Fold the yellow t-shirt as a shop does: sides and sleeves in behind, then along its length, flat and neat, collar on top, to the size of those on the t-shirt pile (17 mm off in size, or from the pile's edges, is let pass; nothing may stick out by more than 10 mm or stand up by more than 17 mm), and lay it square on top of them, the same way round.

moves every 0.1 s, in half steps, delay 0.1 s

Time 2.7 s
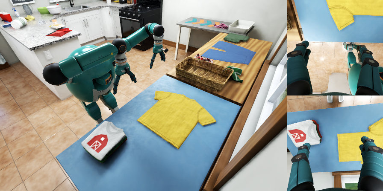C541 R471625416500600501567499574126t500425646i512574647m488574647e408580377 L524634495499600500433500426126t500575645i512426647m488426647e511594568

hold
B501502500
B502507500
B505515500
B507522500
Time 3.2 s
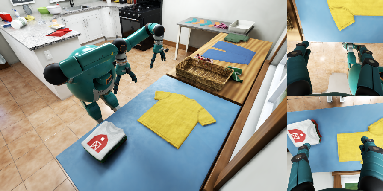C541 R472625417501600501567499574126t500425646i512574647m488574647e409580377 L525634496499600500433500426126t500575645i512426647m488426647e512594568

B509528500
B511531500
B511533500
B511533500
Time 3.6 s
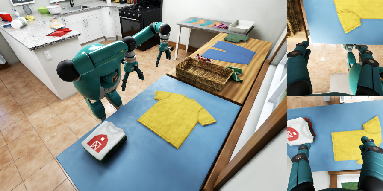C541 R484625423500600501567499574126t500425646i512574647m488574647e419580383 L536634503499600500433500426126t500575645i512426647m488426647e522594574

B510531500
B509527500
B507522500
B505516500
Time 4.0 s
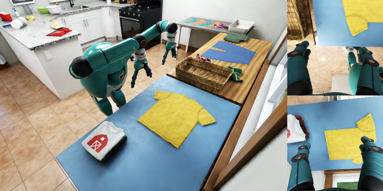C541 R496625430500600501567499574126t500425646i512574647m488574647e432580390 L548634510499600500433499426126t500575645i512426647m488426647e534594581

B503509500
hold
hold
hold
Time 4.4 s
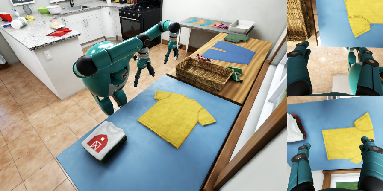C541 R499625432500600501567499574126t500425646i512574647m488574647e436580392 L551634511499600500433499426126t500575645i512426647m488426647e539594584

hold
hold
hold
hold
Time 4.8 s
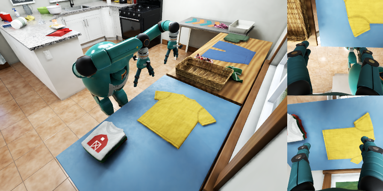C541 R499625432500600501567499574126t500425646i512574647m488574647e436580392 L551634511499600500433499426126t500575645i512426647m488426647e538594583

R498510496500492500500t500504500i500496500m500496500 L496508495500492500500t500496500i500504500m500504500
R498520493500486500500t500512500i500488500m500488500 L492518491500486500500t500488500i500512500m500512500
R499526489500482500500 L490522487500482500500t500488500i500512500m500512500
R499528489500480500500t500510499i500489499m500489499 L488522486500480500500t500490500i500511500m500511500
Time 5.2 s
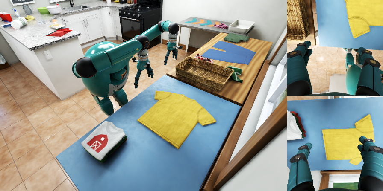C541 R499628431500600501562499579116t500432646i512566647m488566647e436581391 L550636510499600500438500422117t500568646i512434647m488434647e539594583

R497530488500476500500t500507499i500490499m500490499 L487524485500478500500t500493500i500511500m500511500
R497532488500476500500t500506500i500489500m500489500 L487526485500476500500t500494500i500511500m500511500
R497534488500476500500t500506500i500488500m500488500 L487528485500474500500t500494500i500511500m500511500
R497534488500474500500t500506500i500487500m500487500 L485530483500474500500t500494500i500511500m500511500
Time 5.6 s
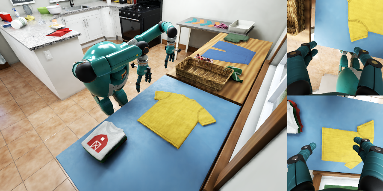C541 R498634428500600501547499588095t500442645i512553646m488553646e435586388 L547642507499600500452500412094t500558646i512447647m488447647e540594581

R497536485500472500500t500507500i500488500m500488500 L483532482500474500500t500493500i500511500m500511500
R497538485500472500500t500508500i500488500m500488500 L485532481498472499500t500492500i500511500m500511500
R497538485500472500500t500509500i500488500m500488500e491516488 L485532481498470499500t500492500i500511500m500511500
R497538485500470500500t500509500i500488500m500488500 L485532481499470502500t500491500i500512500m500512500
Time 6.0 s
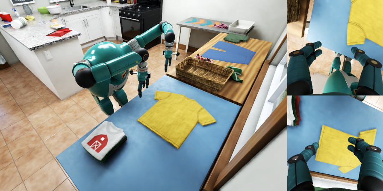C541 R497642425500600501528499596072t500450646i512539647m488539647e434591385 L544649503500600500471500404074t500550646i512459647m488459647e541593579

R495540484500470500500t500509500i500495500m500495500 L482534481499470502500t500491500i500510500m500510500
R495542484500470500500t500509500i500495500m500495500 L482536481500470500500t500491500i500505500m500505500
R498542483500470500500t500512500 L483534479500470500500t500490500i500504500m500504500
R497542485500468500500t500504500i500499500m500499500 L483534479500470500500i500501500m500501500
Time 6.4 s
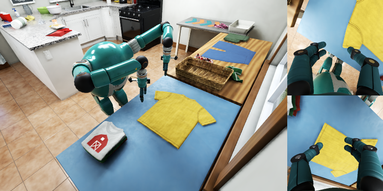C541 R497651421500600501506499600054t500460646i512531647m488531647e432596382 L540656498499600500494500400054t500540646i512469647m488469647e543593575

R495542484500468500500t500506499i500493499m500493499 L483534479498468499500t500494499i500507499m500507499
R495540484500470500500t500503500i500499500m500499500 L483536479498468499500i500501500m500501500e509490472
R496542482500470500500t500507499i500496499m500496499 L483536479500470500500t500494499i500504499m500504499
R498542483500470500500t500515497i500491498m500491498 L483532479499470502500t500497500i500498500m500498500
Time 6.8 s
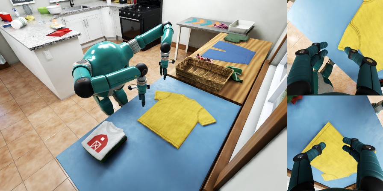C541 R496660418500600501483499599043t500467645i512527646m488527646e431601380 L537664494500600500517500401043t500533645i512473647m488473647e546591569

R497542485500470500500t500501500i500501500m500501500 L482534481499470502500
R497538485498470499500t500498501i500504501m500504501 L485534481500470500500
R495538486500470500500 L485534481500470500500
R497538485500472500500 L485532481500472500500
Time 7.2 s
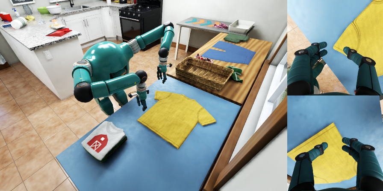C541 R495669414500600500461500592038t500471645i512527646m488527646e430607378 L533672490500600500539500408042t500530645i512471646m488471646e548591561

R497538485500472500500i500501500m500501500e494514495 L483530482500472500500
R497536485500474500500 L485528483500472500500
R497532488500476500500 L487528485500474500500e506496466
R497532488500476500500 L488528486498476499500
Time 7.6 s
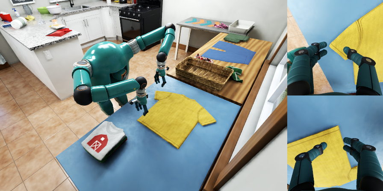C541 R495677411500600501443499582041t500470645i512529647m488529647e428611377 L530678486500600501557501418042t500530645i512471646m488471646e551592554

R497530488500476500500 L487524485498478499500
R497528488498478499500 L488524486499480502500
R499526489498482499500 L490522487499480502500
R496524492500484500500 L491518488500482500500
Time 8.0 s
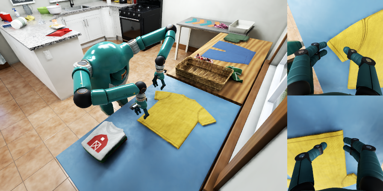C541 R494683409500600500430500572041t500470645i512529646m488529646e427614376 L527684483500600500570500428042t500530645i512471646m488471646e552592547

R498514496500490500500 L493512492500490500500
hold
hold
hold
R500504500t500505500i500495500m500495500 L500504500t500495500i500505500m500505500
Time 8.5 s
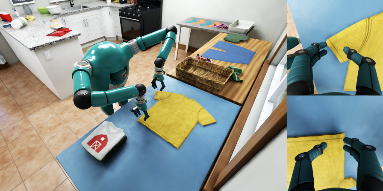C541 R494686408500600500426500567041t500470645i512529646m488529646e427616376 L526686482500600500574500433042t500530645i512471646m488471646e552593544

R499508502 L500508500
R498512503t500505500 L499512502t500495500
R496512505t500501500i500499500m500499500 L499514502t500499500i500501500m500501500
R496514505t500507498i500495499m500495499 L497516500t500493498i500505499m500505499
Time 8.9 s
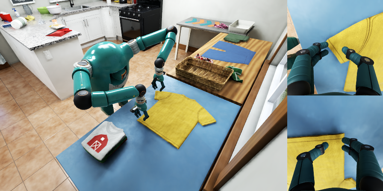C541 R494687408500600500426500567033t500474645i512524646m488524646e427617376 L526687482500600500574500433033t500526645i512475646m488475646e553594543

R498514506t500502500i500498500m500498500 L498516499t500498500i500502500m500502500
R498514506t500506498i500495499m500495499 L500516500t500493498i500505499m500505499
R496514505t500498501i500501501m500501501 L499514502t500502501i500499501m500499501
R498514503t500499501i500500501m500500501 L499512502t500501501i500500501m500500501
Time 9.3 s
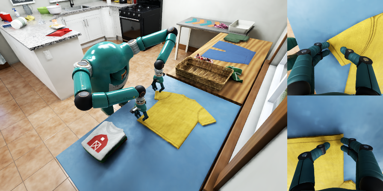C541 R493690409500600500426500567025t500479644i512521646m488521646e427619376 L526691482500600500574500433025t500521644i512479646m488479646e554596542

R498510503 L500510500
R499506502 L500506500
hold
hold
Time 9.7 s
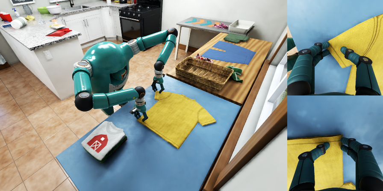C541 R492692410500600500426500567027t500477646i512522647m488522647e427620376 L526693482500600500574500433028t500523645i512478647m488478647e554596541

hold
R500502500 L500502500
R500504500 L500506500
R500506500 L500508500
R500506500 L500508500
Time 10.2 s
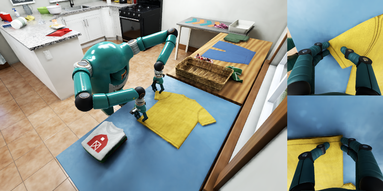C541 R492693410500600500426500567027t500477646i512522647m488522647e427620376 L525694482500600500574500433027t500523646i512478647m488478647e554597541

R500506500 L500506500
R500506500 L500504500
R500506500t500499500 L500504500
hold
Ri500501499m500501499 Li500499500
R500506500 Lt500501500m500500499
Rt500504500i500495500m500495500 Lt500496500i500505500m500505500
R501506498i500496500m500496500 L501502498t500495500m500506500
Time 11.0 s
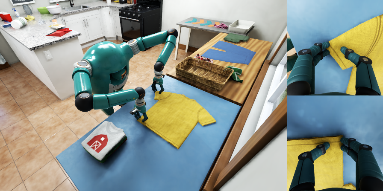C541 R493694410500600500426500567027t500478645i512522646m488522646e427621376 L525695482500600500574500433027t500523645i512478647m488478647e554597540

R502506497t500504500 L502504497m500505500
R502506497t500504500i500495500m500496500 L505504496t500495500i500506500m500506500
R501506498t500504500m500496500 L505504496t500495500i500505500m500506500e497496490
R501506498t500504500i500496500m500496500 Lt500495500i500505500
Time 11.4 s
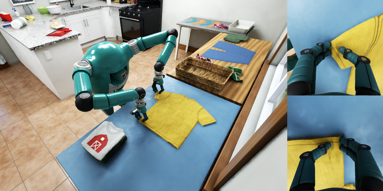C541 R493694409501600500426501567019t500482645i512518646m488518646e427621376 L526695481500600500574500433017t500518645i512483647m488484647e554597540

R502506497t500504500i500495500m500496500 L504504498t500495500i500505500m500506500
R502506497t500504500i500495500m500496500 L504504498t500495500i500505500m500506500
R502506497m500496500 L504504498t500496500i500505500m500506500
R502506497t500503500i500495500m500496500 L504506498t500496500i500505500m500506500
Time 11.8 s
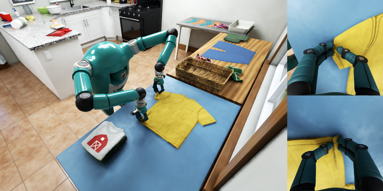C541 R494694409501600500426501567010t500486645i512512646m488514646e428621376 L527695480500600499574500433006t500513645i512489647m488490647e554597539

R502506497t500503500i500495500m500496500 Lt500496500i500505500m500506499
Rt500503501m500496500 L501506498t500496500i500505500m500506499
Rt500503501i500495500m500496500 Lt500498500i500505500m500505499
Rt500503501i500495500m500496500 Lt500501500i500506499
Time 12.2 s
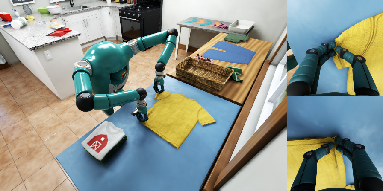C541 R495694408501600500426501567002t500489645i512508647m488509646e428621376 L527695480500600499574499433000t500509645i512494647m488495647e554597539

Rt500504500i500495500m500496500 Lt500491496i500508496m500508496
Rt500499500i500494499m500495500 Lt500481491i500514493m500515492
Ri500494499m500495500 L502506501t500474485i500519489m500521488
Rm500494500
Rt500505498i500495498m500496498
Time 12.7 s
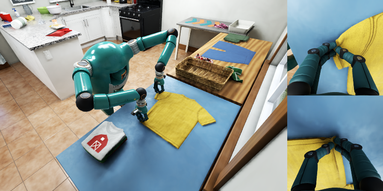C541 R495693408501600500426501567000t500489646i512504648m488505647e428621376 L527695480500600499574499433000t500509645i512496647m488496647e554597539

Rt500516493i500488494m500490494 L500502500m500520489
R500500497t500524487i500482489m500484490 L504488498
R501492498t500526485i500480488m500482489e502488501 L506472495
R502486497m500483490 L509462492
R504486495m500483491 L510462490
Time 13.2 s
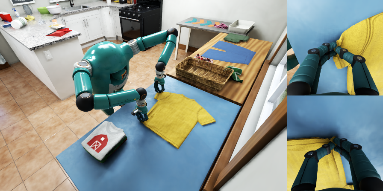C541 R495693408500600500426500567000t500491645i512503647m488503646e428620376 L528692479500600500574500433000t500508645i512496647m488497647e554595540

R504490495 L514464488
R505488496 L517462485
R505488496 L519462485
R506488495 L519464485
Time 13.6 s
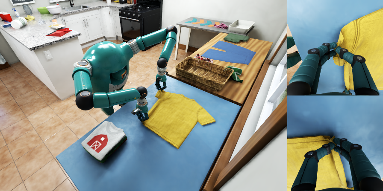C541 R496690407500600500426500567000t500491645i512503647m488502645e428618376 L531684477500600500574500433000t500508645i512496647m488497647e552592542

R508488493 L522464481
R508490493 L522466481
R508490493502500501500 L524468478503500500500
R508490493502500504500 L527470478503500502500
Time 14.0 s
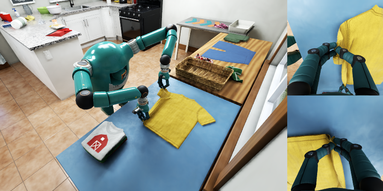C541 R497688406500600500426500567000t500491645i512503647m488502645e429617377 L535676473500600500574500433000t500508645i512496647m488497647e552590542

R509492492504500505500 L528472476505500504500
R509492492506500505500 L529474475506500505500e497492475
R509492492508500506500 L531478473505500506500e496492472
R510494490505500506500 L532480474505500506500
